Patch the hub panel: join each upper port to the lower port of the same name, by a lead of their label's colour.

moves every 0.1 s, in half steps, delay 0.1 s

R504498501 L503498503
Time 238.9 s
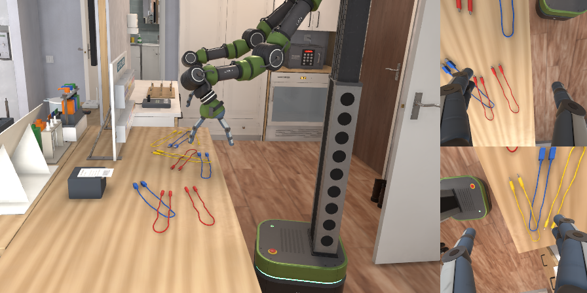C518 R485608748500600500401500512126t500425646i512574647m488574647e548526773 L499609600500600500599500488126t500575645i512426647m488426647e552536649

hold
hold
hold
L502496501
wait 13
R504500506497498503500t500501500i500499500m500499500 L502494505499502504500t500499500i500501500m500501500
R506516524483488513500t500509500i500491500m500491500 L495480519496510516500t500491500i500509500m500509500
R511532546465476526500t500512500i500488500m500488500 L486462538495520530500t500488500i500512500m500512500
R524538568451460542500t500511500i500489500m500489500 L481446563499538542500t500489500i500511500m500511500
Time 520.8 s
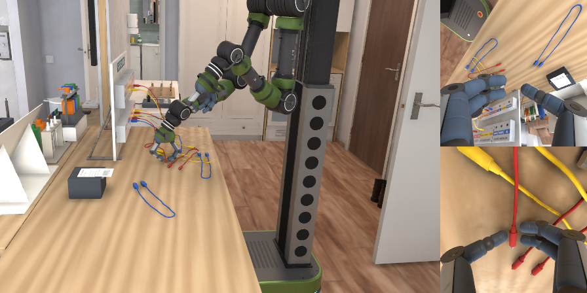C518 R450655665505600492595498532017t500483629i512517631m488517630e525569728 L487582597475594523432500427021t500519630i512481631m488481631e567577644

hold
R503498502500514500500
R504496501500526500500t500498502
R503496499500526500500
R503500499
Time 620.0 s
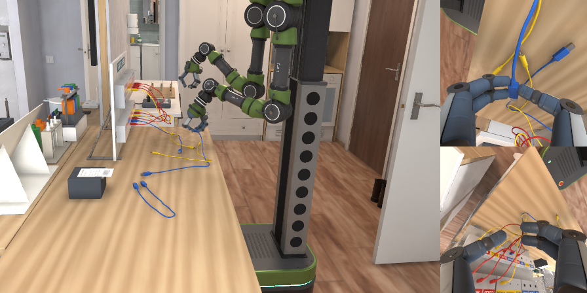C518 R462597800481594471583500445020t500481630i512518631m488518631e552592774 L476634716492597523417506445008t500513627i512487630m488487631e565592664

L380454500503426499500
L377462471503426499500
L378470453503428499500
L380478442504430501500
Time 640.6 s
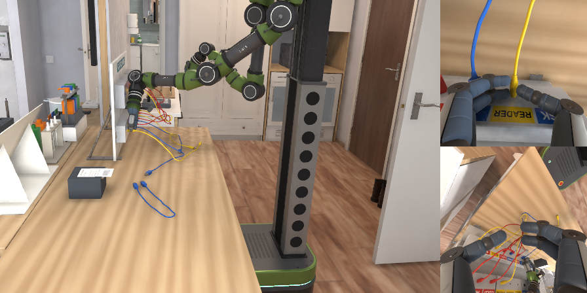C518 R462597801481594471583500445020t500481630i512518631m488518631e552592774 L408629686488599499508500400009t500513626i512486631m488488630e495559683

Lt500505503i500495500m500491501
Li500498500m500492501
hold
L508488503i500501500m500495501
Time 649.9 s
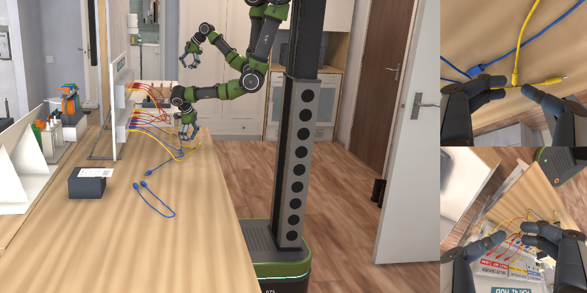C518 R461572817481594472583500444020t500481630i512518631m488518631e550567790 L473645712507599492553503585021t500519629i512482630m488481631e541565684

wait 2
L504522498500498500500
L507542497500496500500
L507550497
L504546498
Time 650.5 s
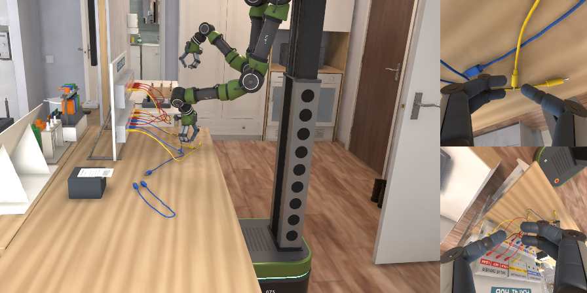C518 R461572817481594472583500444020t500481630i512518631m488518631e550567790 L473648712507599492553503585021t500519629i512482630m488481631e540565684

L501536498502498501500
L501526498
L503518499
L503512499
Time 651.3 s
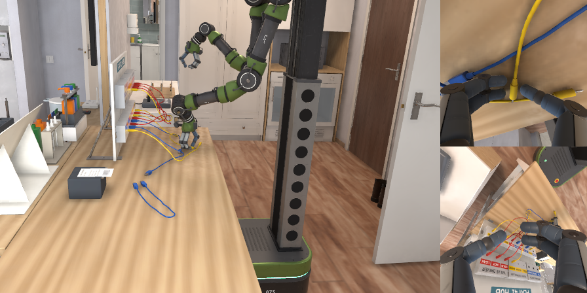C518 R461572817481594472583500444020t500481630i512518631m488518631e550567790 L474655712507600493552502586019t500518628i512482630m488481631e538564685

hold
hold
Lt500498502i500504500m500504500
Lt500497501m500505500
Lt500497501i500505500m500505500
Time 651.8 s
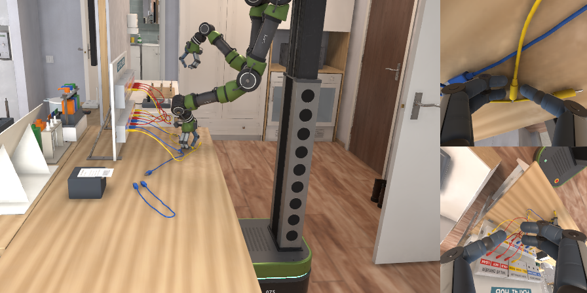C518 R461572817481594472583500444020t500481630i512518631m488518631e550567790 L474655712507600494552502586015t500517628i512484630m488484631e537564685

Lt500497501i500505500m500505500
Lt500497501i500504500m500505500
Lt500497502i500504501m500505500
Lt500502502i500504501m500501500
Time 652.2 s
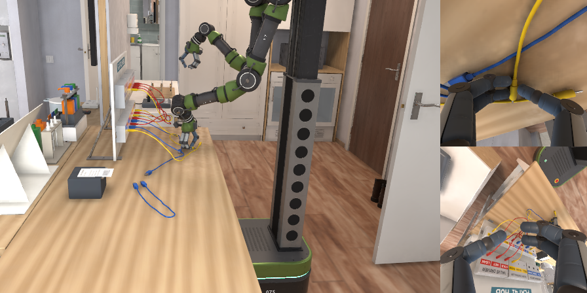C518 R461572817481594472583500444020t500481630i512518631m488518631e550567790 L473656712507600494552502586007t500514628i512489630m488489631e537564685

Li500505500m500499499
Lt500499500i500500499m500502499
Lt500497499i500500499m500504498
L504504498t500495498i500501498m500505498
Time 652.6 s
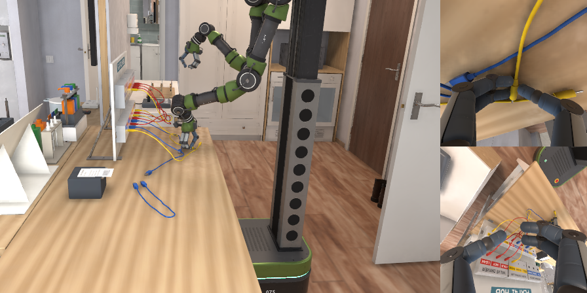C518 R461572817481594472583500444020t500481630i512518631m488518631e550567790 L473656712507600494552502586007t500514628i512491630m488489630e537564685

L504496498
L504486498i500503499
L504476498
L503468499
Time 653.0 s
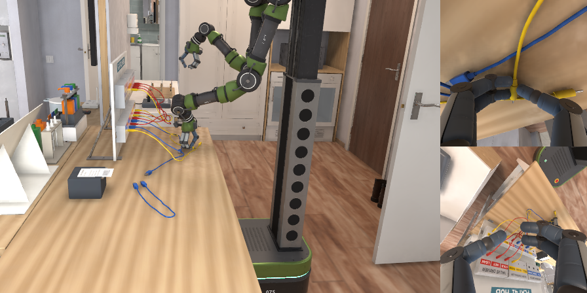C518 R461572817481594472583500444020t500481630i512518631m488518631e550567790 L473654711507600493552502586005t500513628i512490630m488490630e538564684

L503464499
L503462499
L500464500
L503470499
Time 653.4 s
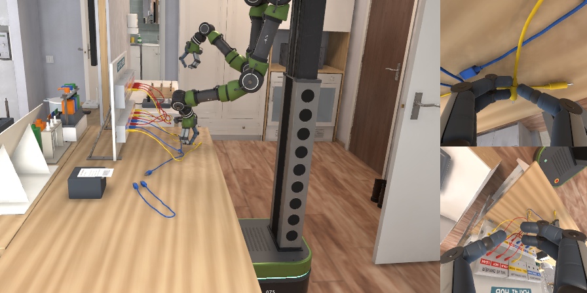C518 R461572817481594472583500444020t500481630i512518631m488518631e550567790 L474649711507600493552502586005t500513628i512491630m488490630e540565684

L501478498
L503484499
hold
hold
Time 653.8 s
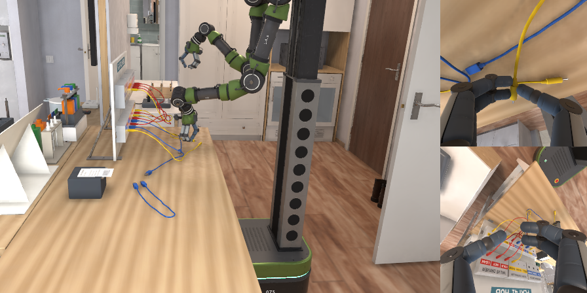C518 R461572817481594472583500444020t500481630i512518631m488518631e550567790 L474646711507600493552502586005t500513628i512491630m488490630e542565684

hold
hold
L502472504500508500500t500495498i500504498m500505498
L503444507501518503500t500493496i500506497m500507497
L502414511501532513500t500492496
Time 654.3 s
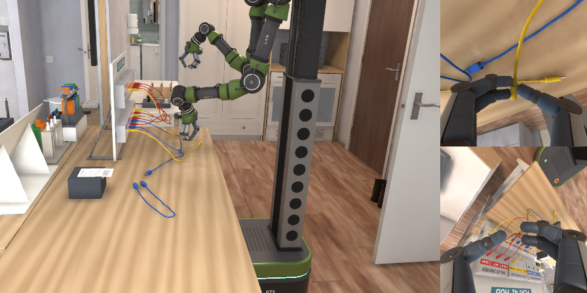C518 R461572817481594472583500444020t500481630i512518631m488518631e550567790 L474644712507600493553502585005t500513628i512491630m488490630e542565684

L503396514503542525500m500508496
L498390513504550541500i500506497
L494392513506554554500
L486400510502558559500
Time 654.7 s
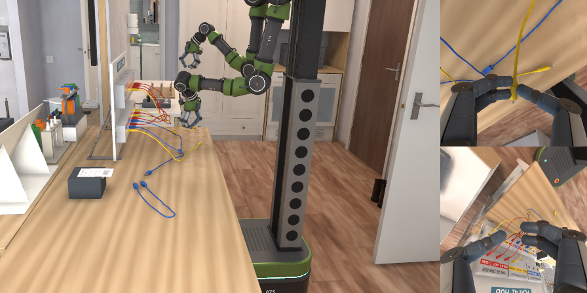C518 R461572817481594472583500444020t500481630i512518631m488518631e550567790 L472626714486599496572513568004t500512628i512491630m488490631e551567683

L480408509500562559500
L476418508492566557500
L474428507485568552500
L471438508478570548500
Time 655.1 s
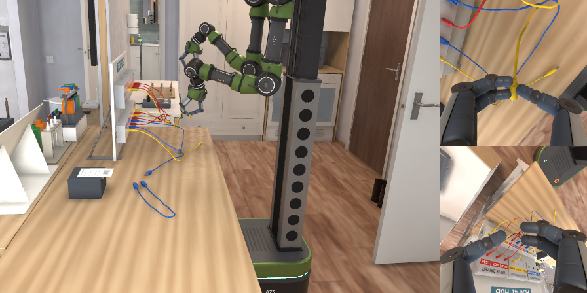C518 R461572817481594472583500444020t500481630i512518631m488518631e550567790 L469614716459591503582536544004t500512628i512491630m488490631e558567681

L468446505474570543500
L466454504469572537500
L467458503464572534500
L466462502460572529500
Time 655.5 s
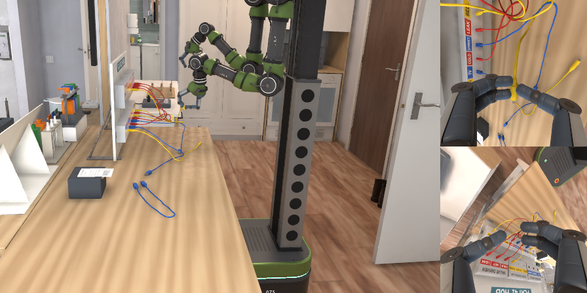C518 R461572817481594472583500444020t500481630i512518631m488518631e550567790 L462604717440579512579561499004t500512628i512491630m488490631e560567680

L466464502458572525500
L461464501454572520500
L458466502451572516500
L456466502447570511500
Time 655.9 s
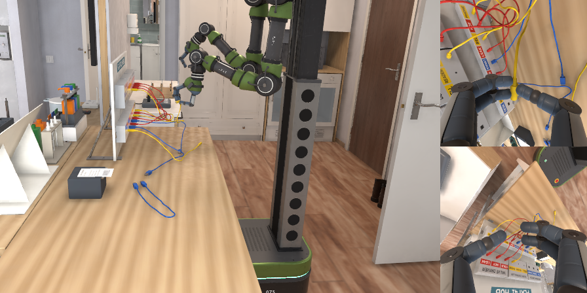C518 R461572817481594472583500444020t500481630i512518631m488518631e550567790 L456599717436575517565565460004t500512628i512491630m488491631e558567681

L451466502446568506500
L445466500443568499500
L436466499443566492500
L422470499443564482500
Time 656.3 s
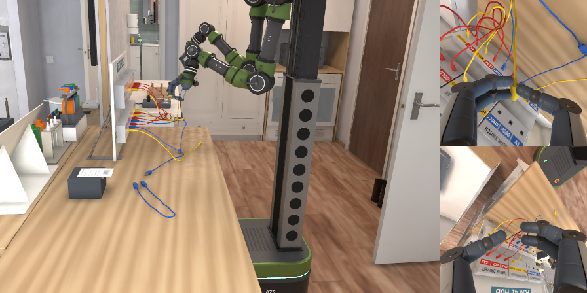C518 R461572817481594472583500444020t500481630i512518631m488518631e550567790 L448594718441579518540548422004t500512628i512491630m488491631e550566685

L408472498446560472500
L392478497451554461500
L383482493458546454500
L386492492466532449500
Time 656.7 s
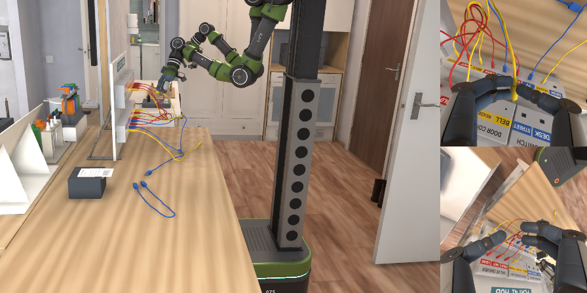C518 R461572817481594472583500444020t500481630i512518631m488518631e550567790 L433591717460591511516519403004t500512628i512491630m488491630e532561693

L398498491475520450500
L420504491484508459500
L442506491491500470500
L465506492
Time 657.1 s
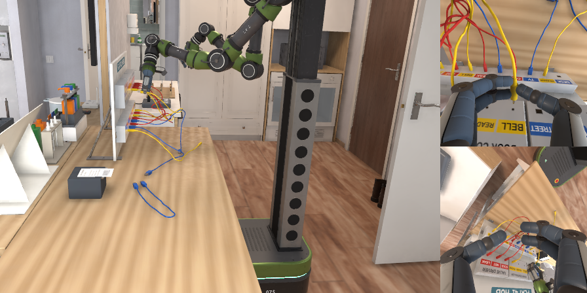C518 R461572817481594472583500444020t500481630i512518631m488518631e550567790 L416592716487599500508501400004t500512628i512491630m488491630e503543703

L481504492498498492500
hold
hold
hold
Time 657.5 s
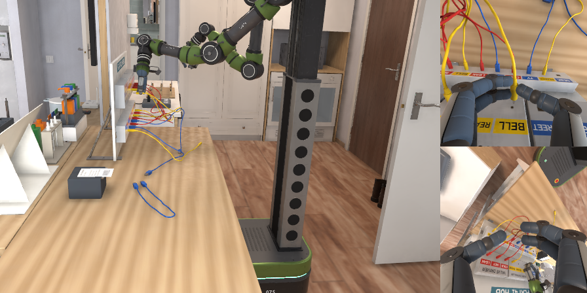C518 R461572817481594472583500444020t500481630i512518631m488518631e550567790 L414592715491600499509500400004t500512628i512491630m488491630e499539703

hold
hold
L497498498501500498500t500491495i500508496m500509496
L492498497501502496500i500508495m500509495
L487496498501504496500
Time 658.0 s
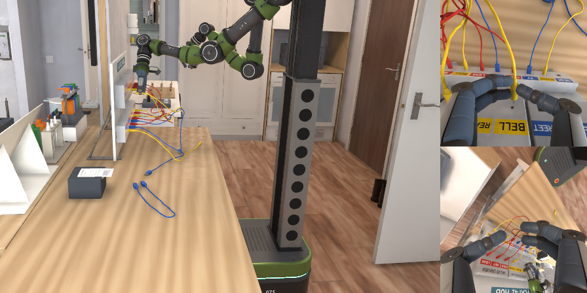C518 R461572817481594472583500444020t500481630i512518631m488518631e550567790 L413592715491600499509500400004t500512628i512491630m488491631e498538703

L485496497501506496500t500490495
L488500497501504496500
L491502496
L492504497
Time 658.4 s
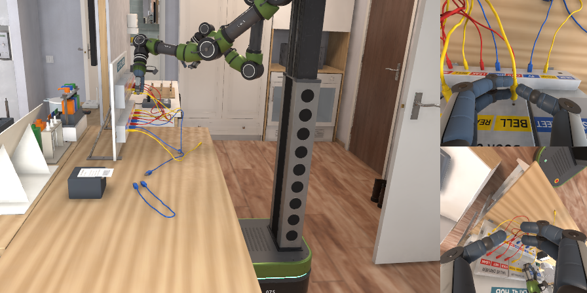C518 R461572817481594472583500444020t500481630i512518631m488518631e550567790 L411592715494600500506500400003t500512628i512491630m488491631e495535704

L495504497
L497502498
L498502496
L497500498
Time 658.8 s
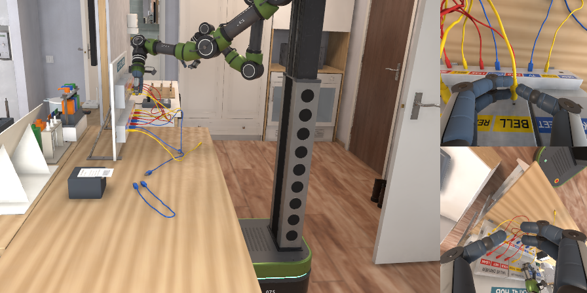C518 R461572817481594472583500444020t500481630i512518631m488518631e550567790 L410593715495600500506500400003t500511628i512491630m488491631e493533704

L497498498
L495496497
L495496497
L495496497
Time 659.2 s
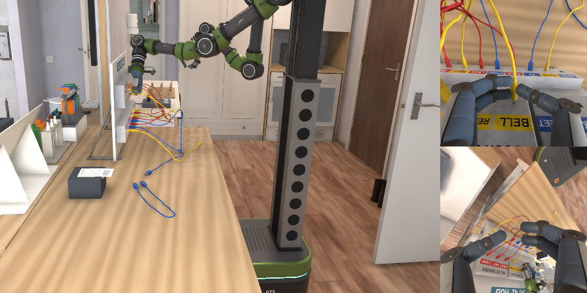C518 R461572817481594472583500444020t500481630i512518631m488518631e550567790 L409593715495600500506500400003t500511628i512491630m488491631e492532704

hold
hold
hold
Lt500488492i500511494m500511493
L498498496t500482486i500516490m500517489
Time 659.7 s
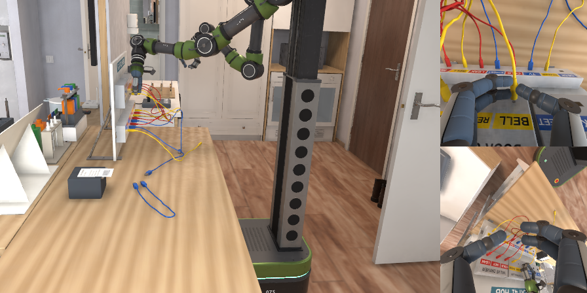C518 R461572817481594472583500444020t500481630i512518631m488518631e550567790 L408593715495600500506500400003t500511628i512491630m488491631e492531704

L489498495t500479483i500518488m500519487
L478498493
L473496494t500482487m500518488
L476498494
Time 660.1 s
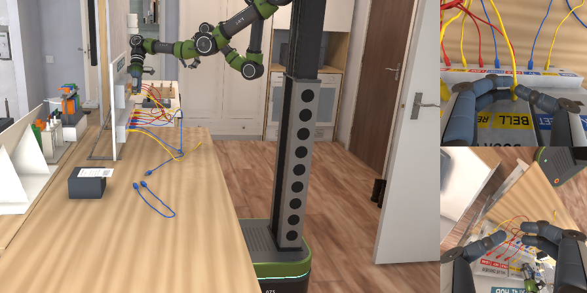C518 R461572817481594472583500444020t500481630i512518631m488518631e550567790 L407593715495600500506500400001t500509626i512491630m488491631e491529704

L477496495t500482486m500519487
L482496495
L492496497
L499496497
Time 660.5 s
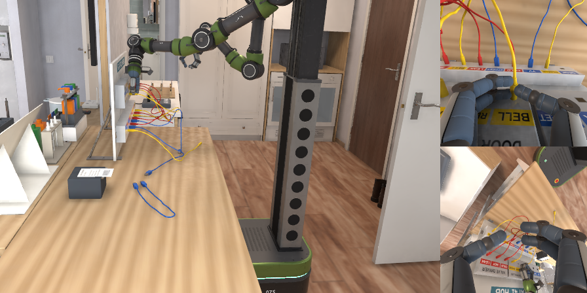C518 R461572817481594472583500444020t500481630i512518631m488518631e550567790 L406593715495600500506500400001t500509626i512491630m488491631e488526705

hold
hold
hold
hold
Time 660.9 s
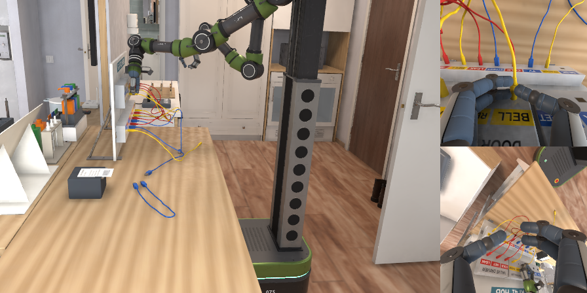C518 R461572817481594472583500444020t500481630i512518631m488518631e550567790 L406593715495600500506500400001t500509626i512491630m488491631e489527705

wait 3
Lt500487491i500512492m500513491
Lt500500499i500500497m500501497
L499496497t500509503i500491500m500492500
Lt500511504i500490500m500491500
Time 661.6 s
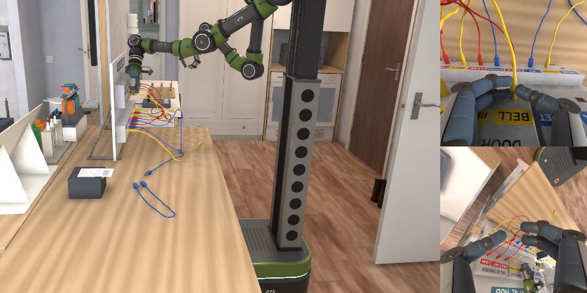C518 R461572817481594472583500444020t500481630i512518631m488518631e550567790 L406593714494600500506500400005t500512626i512489629m488489630e489528705

L501498498t500511504i500491501m500491501
Lt500504502i500496501m500496501
Lm500499500
R504500493 L508494498t500499500
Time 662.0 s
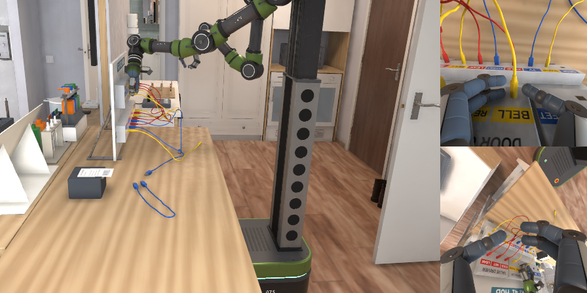C518 R461572817481594472583500444020t500481630i512518631m488518631e550567790 L405593714495600500506500400022t500521630i512481631m488481631e489527705

R505510474 L522480500
R502522449500498500500 L538466501501500503500
R504538421500496500500 L552458498502504508500
R504548398501492498500 L559456493504506517500
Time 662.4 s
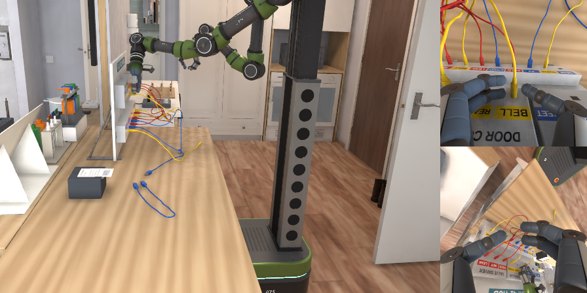C518 R461574813481594471583500444020t500481630i512518631m488518631e552567789 L408590715494600500506500400022t500520630i512481631m488481631e492531704

R505558379503488499500 L572460485505512522500
R503564366503486499500 L583462475504516524500
R503568359504484498500 L600466456500522519500
R504570357502482497500 L612468434494526513500
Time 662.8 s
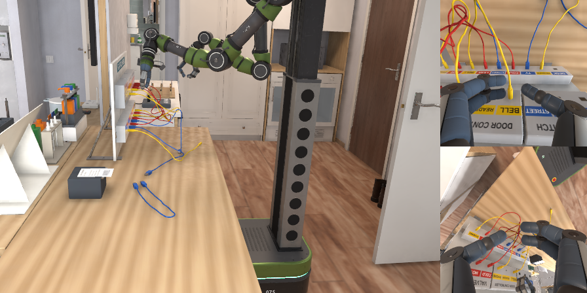C518 R461585791485595472587499451020t500481630i512518631m488518631e564566788 L421583712481598503498503400022t500520630i512481631m488481631e510550699

R503572356502480497500 L614472412493526503500
R504572357502478497500 L609476394493526496500
R503570356503476499500 L603480381495526492500
R503570356503476499500 L598482375500528493500
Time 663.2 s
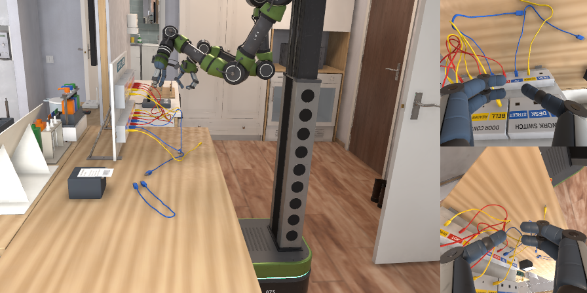C518 R461595772489595472591498459020t500481630i512518631m488518631e566566791 L436579699480598503485500401022t500520630i512481631m488481631e524558692

R504570355504476498500 L596482371501534498500
R504572355504476498500 L594484370503540507500
R504572355504476498500 L594484370504544512500
R503572356504478498500 L592484369505546515500
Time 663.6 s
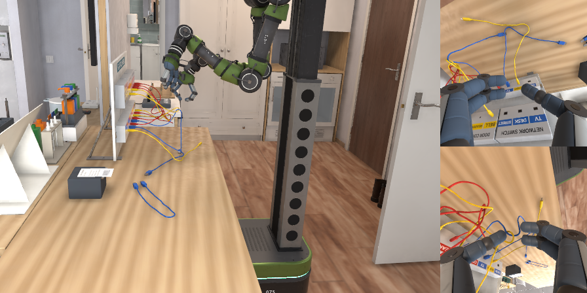C518 R461607749494596474596498472020t500481630i512518631m488518631e560566794 L451577679482598508466501406022t500520630i512481631m488481631e539564683

R503570356503478499500 L592484369505544515500
R504570357501478498500 L591484368505542515500
R503572359501480498500 L588484371506538513500
R503574359504482498500 L584484378507534512500
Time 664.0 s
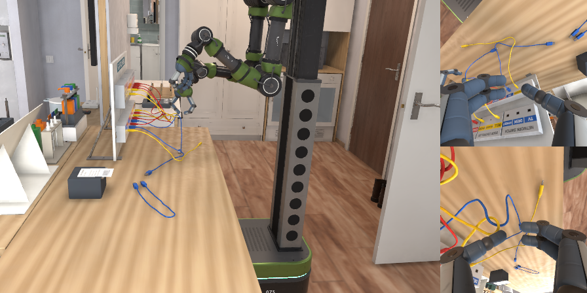C518 R462620723499597475599497485020t500481630i512518631m488518631e548567788 L467575655477596517442501418022t500520630i512481631m488481631e560567679

R503576364503484499500 L576486390503528509500
R502578372503484499500 L568488403503522507500
R504580395501488498500 L556490422501514506500
R504580421500490500500 L544492440
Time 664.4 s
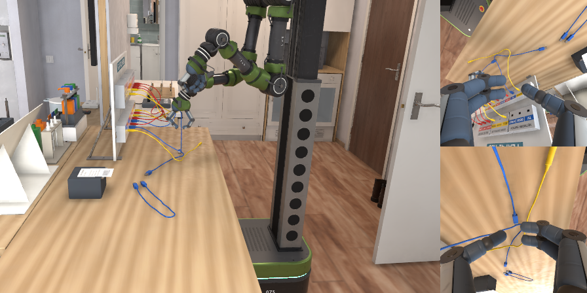C518 R462631704501597477600497492020t500481630i512518631m488518631e539566779 L476573640475594523432500426022t500520630i512481631m488481631e563567680

R504570453 L528494464
R504558476
R503540492
R501524498
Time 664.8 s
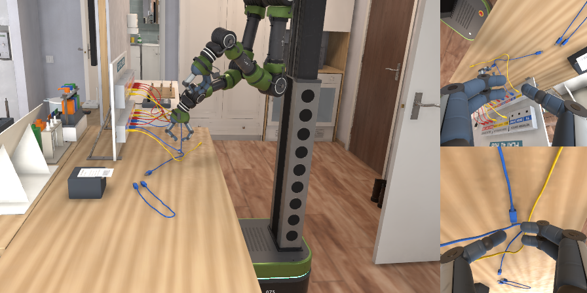C518 R462643696502597478600497496020t500481630i512518631m488518631e533564771 L481572634475594524431500428022t500520630i512481631m488481631e562567680

R502512501
hold
hold
hold
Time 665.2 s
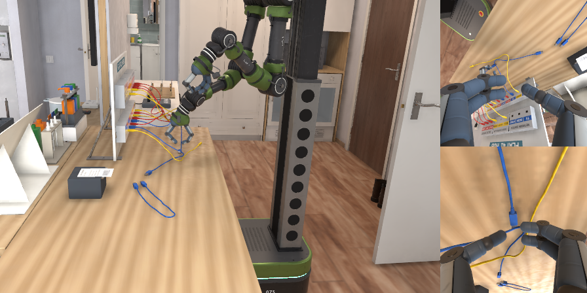C518 R462645696502597477600497496020t500481630i512518631m488518631e533563770 L481572634475594524431500428022t500520630i512481631m488481631e562567680

hold
hold
L501498506
R502500504 L503498507
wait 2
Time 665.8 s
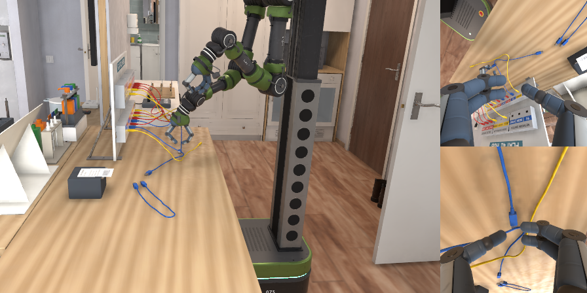C518 R462645696502597477600497496020t500481630i512518631m488518631e533563770 L481572635475594524431500428022t500520630i512481631m488481631e562567680

L502498504
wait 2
R504520505
R507538507
R507548507
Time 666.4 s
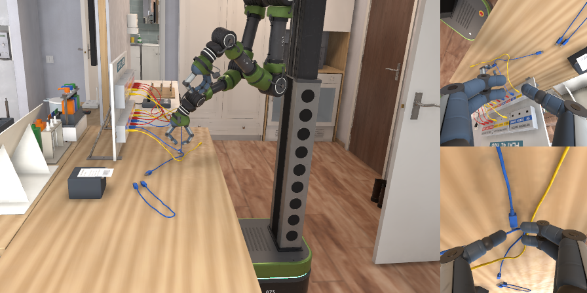C518 R462648696502597478600497496020t500481630i512518631m488518631e532563769 L481572635475594524431500428022t500520630i512481631m488481631e563567680

R505544503
R503536502
R502526501
R502516501
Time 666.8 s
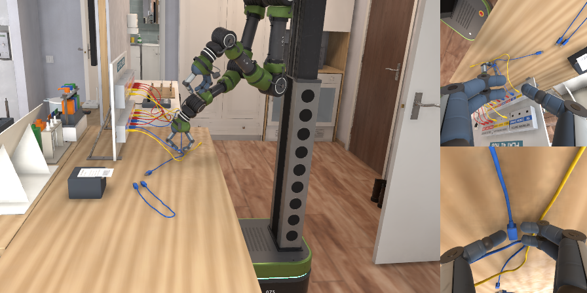C518 R463654697502597477600497496020t500481630i512518631m488518631e531563768 L481572635475594524431500428022t500520630i512481631m488481631e563567680

R501510503
R501506503
Rt500499500
hold
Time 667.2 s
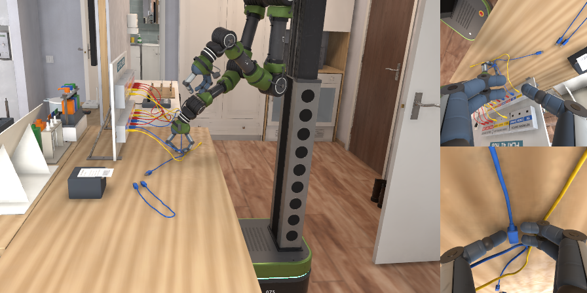C518 R463655696502597477600497496020t500481629i512518630m488518631e530562767 L481572635475594524431500428022t500520630i512481631m488481631e563567680

hold
Rt500503501i500497501m500496500
Rt500504501i500496501m500495500
Ri500496501m500495500
Rt500504501i500496501m500495500
